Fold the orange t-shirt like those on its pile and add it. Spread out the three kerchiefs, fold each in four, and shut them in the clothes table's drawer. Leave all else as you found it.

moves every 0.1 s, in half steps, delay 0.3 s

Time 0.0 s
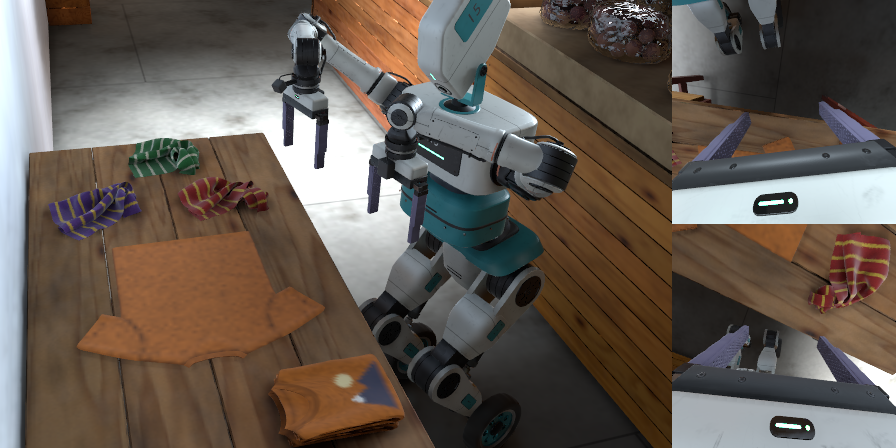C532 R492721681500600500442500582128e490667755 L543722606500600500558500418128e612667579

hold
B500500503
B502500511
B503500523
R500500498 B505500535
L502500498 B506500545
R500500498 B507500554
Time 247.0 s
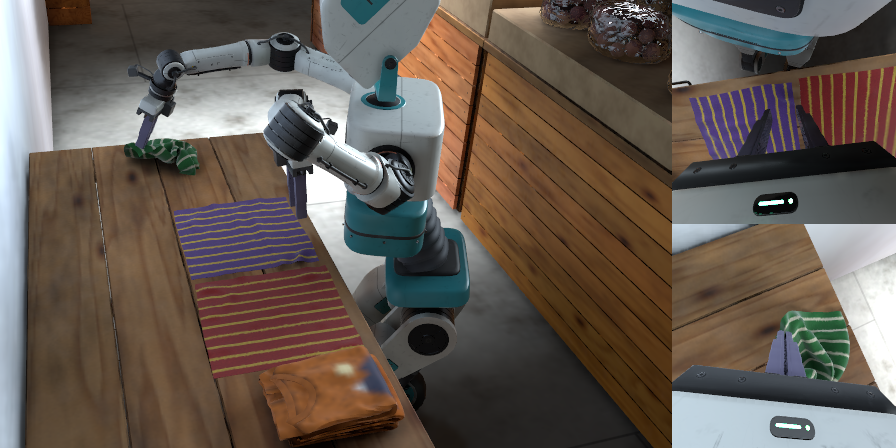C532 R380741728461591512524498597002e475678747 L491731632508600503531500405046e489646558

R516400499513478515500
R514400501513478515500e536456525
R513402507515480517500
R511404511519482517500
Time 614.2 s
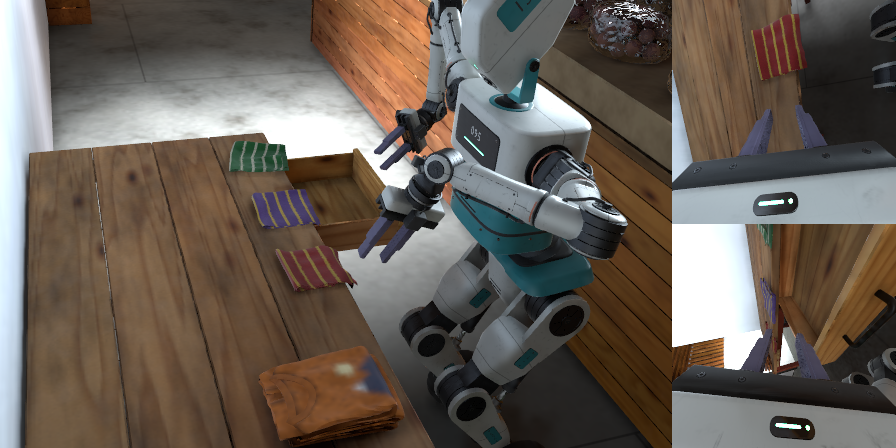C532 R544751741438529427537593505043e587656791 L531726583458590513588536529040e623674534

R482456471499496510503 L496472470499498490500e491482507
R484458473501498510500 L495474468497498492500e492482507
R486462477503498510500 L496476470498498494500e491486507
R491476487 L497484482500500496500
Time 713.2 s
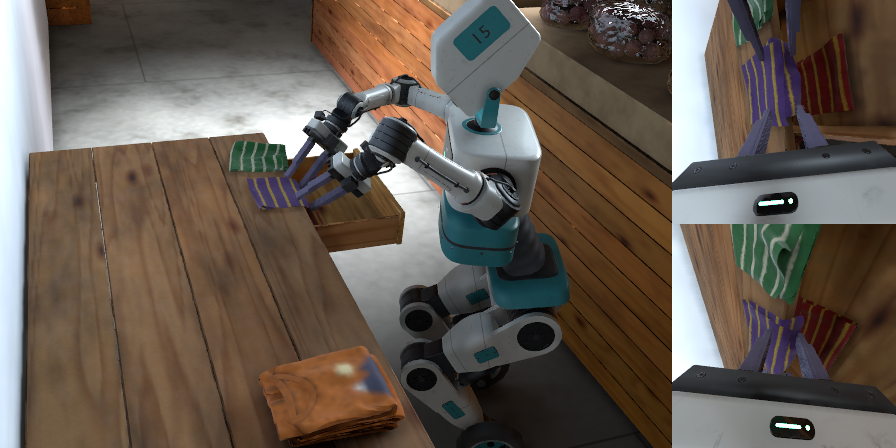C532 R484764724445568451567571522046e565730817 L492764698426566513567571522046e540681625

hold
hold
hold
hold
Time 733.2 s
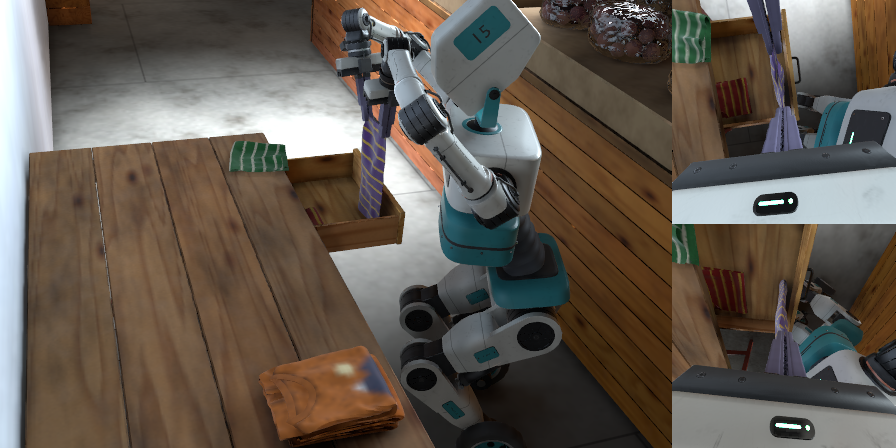C532 R535723742519593469595491531003e567694812 L544720714500596528595491531002e554665621

R473512492498500504500 L473512492e500500496
R475514492498500506500 L475514492498500506500
R477518492498500506500 L477518492498500506500
R483520493497500508500 L483520493499500508500
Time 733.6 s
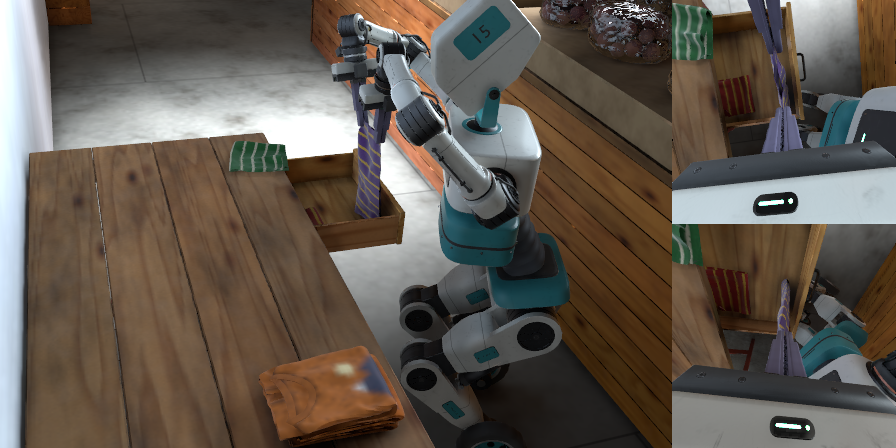C532 R530727741517593468595494531003e565696812 L540724713497597526595494531002e553666621

R488522495497500508500 L486522495499500508500
R492526499498500506500 L492526499498500506500
R496530500498500504500e511508511 L498530500498500504500
R500534500498500504500 L500534500498500504500
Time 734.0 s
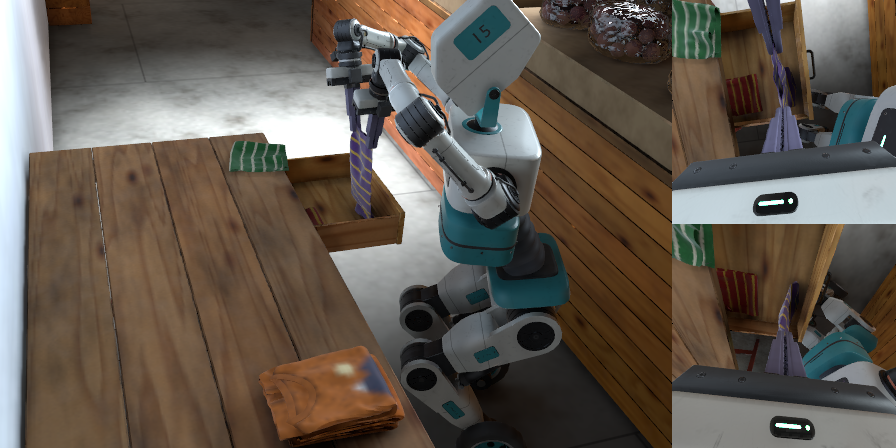C532 R526730740513593466595498532003e565698812 L535727711493597525595498531002e553667620

R502532500498500504500 L500532500498500504500
R500520500 L500520500
hold
R500500500
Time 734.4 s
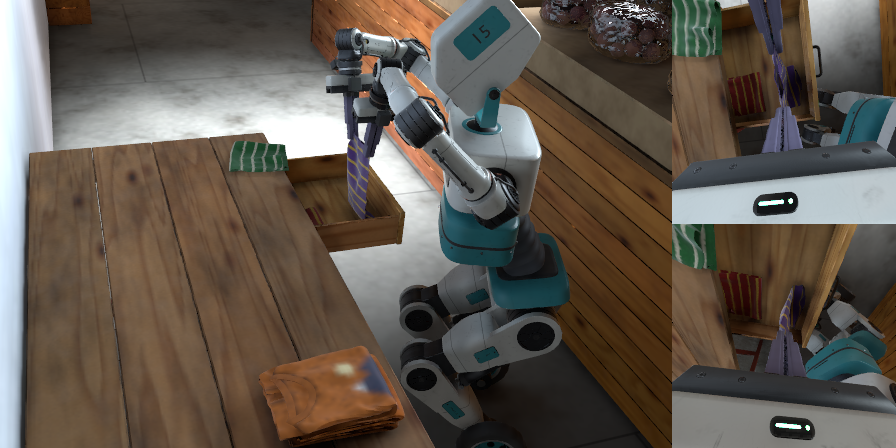C532 R525738739509593465595502532003e567701815 L534735711489597524595503531002e552667621

hold
hold
hold
hold
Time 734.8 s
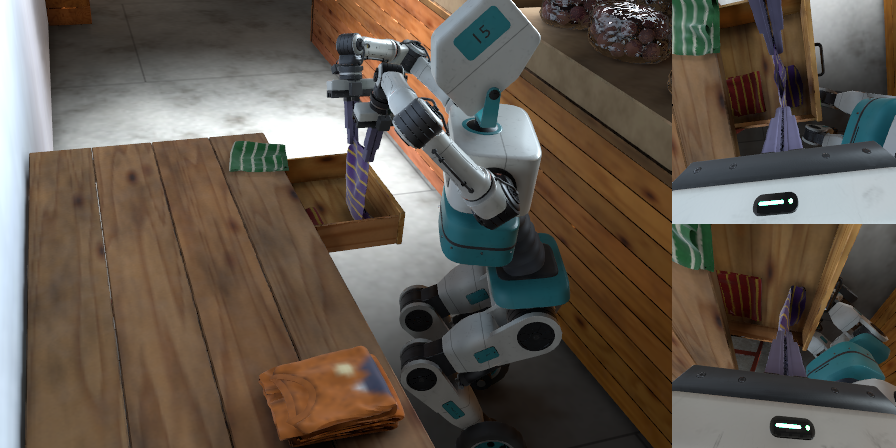C532 R525739739509593465595503532003e567701815 L534736711488597523595504531002e552667621

R500496502 L500496500
R500476506502502500500 L500476504502502500500
R503454510504504500500 L501454510504502498500
R505446512506504500500 L503448514506502498500
R505450518506504498500 L501452516504504498500
R506458522504506498500 L502458520504506498500
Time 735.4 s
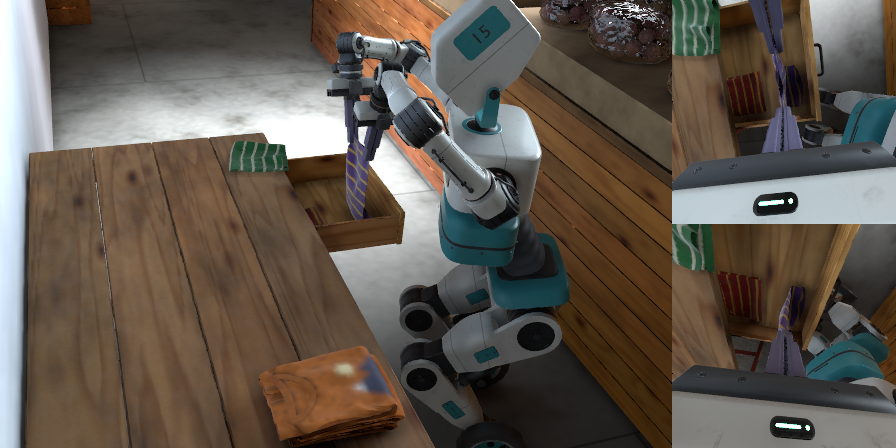C532 R525736740508594466595503531003e567699815 L534733712489596524595503530002e552667621

R506464524504506498500 L502462524504506496500
R508466529504506496500 L500466528504506496500
R509468535504508496500 L499468534504508498500e500494528
R509472541504508496500 L501472540506508498500
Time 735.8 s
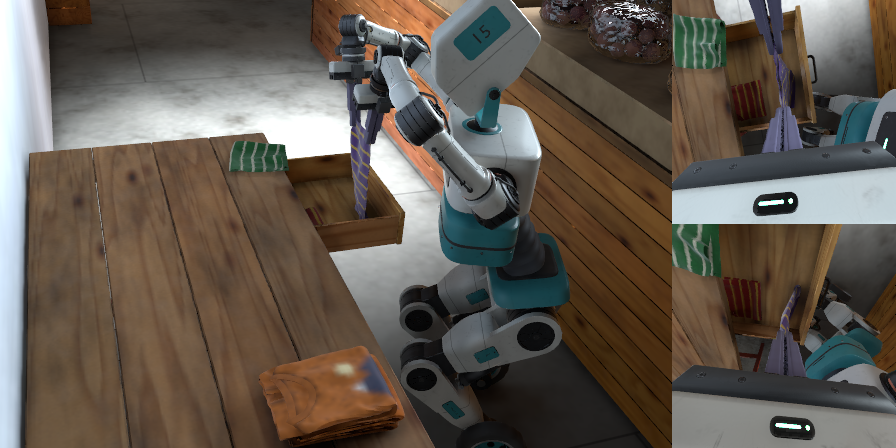C532 R527726744508595468596501527003e568695813 L535723716492596528596500527002e552666624

R511476543504508496500 L501476540504508498500
R509484541506508498500e519492509 L499484540504508496500
R507490540504508498500e523488508 L499490538504508496500
R507496536502506498500e523488508 L499496534504506498500
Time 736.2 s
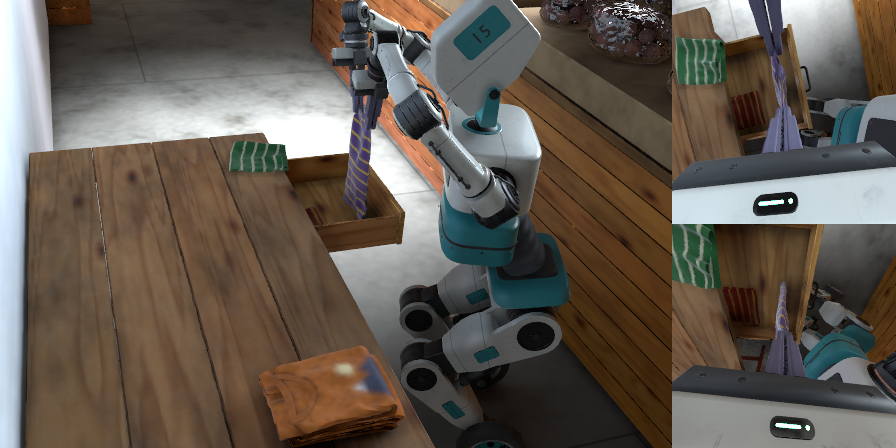C532 R529719752509595470598497521003e571694815 L535716723496595531598497522002e552666631

R507498534502504498500e519494509 L499498532
R505500532502502498500e519494509 L501500532502502500500
R503500532502502498500e519492507 L500500530502504498500
R504500530502504498500e517498507 L498500530502504498500
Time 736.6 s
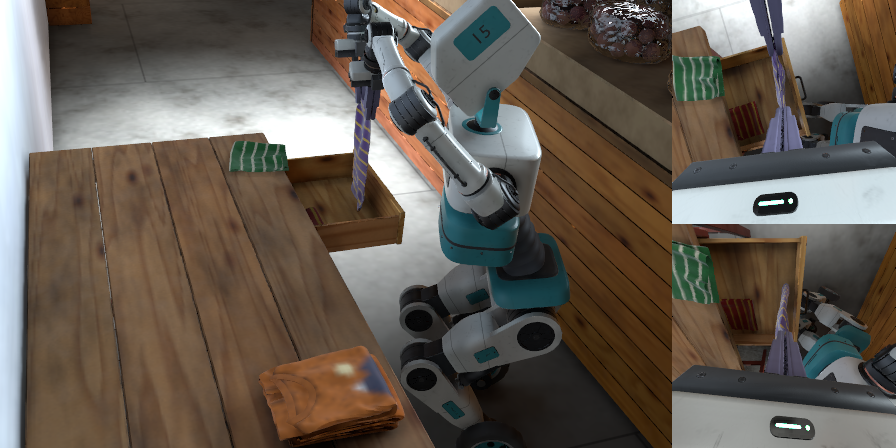C532 R530717761510596472599495516003e576692817 L535714731500594533598494517002e550667638

R504502530502504498500e513502507 L498502528502504498500
R502502530502504498500e513500507 L500502528502504500500
R502502528502504498500e514496505 L500502528502504500500
R502502526e516494505 L500502526
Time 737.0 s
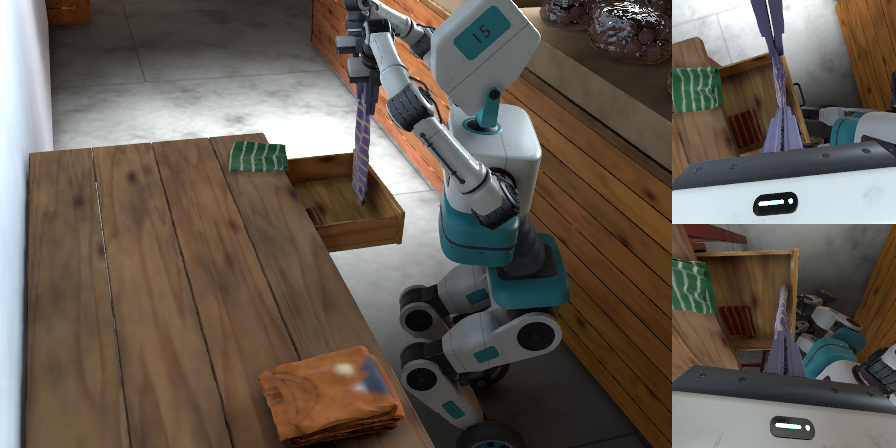C532 R531717767510596473599493514003e580691819 L534714738502594534599493514002e550669645

R500502524502502500500e518494505 L500502524502502498500
R501502514502502500500 L499502514
hold
L500500500
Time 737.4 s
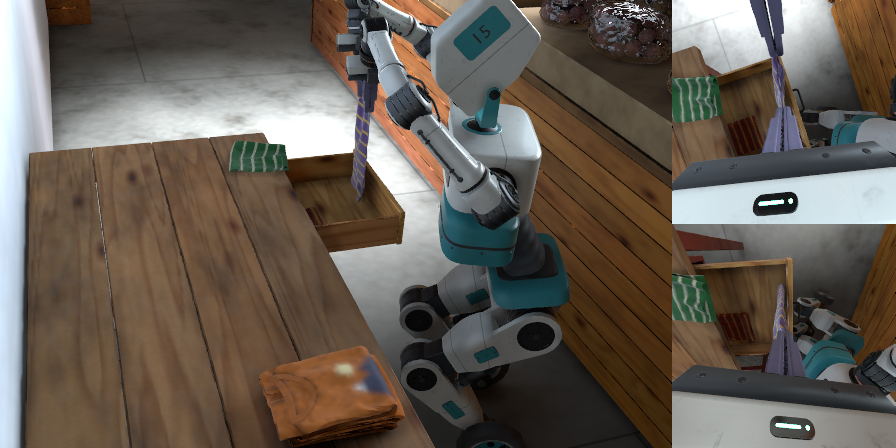C532 R531717774511596473599492511003e583690820 L534714744503594534599492512002e550670650

hold
hold
hold
hold
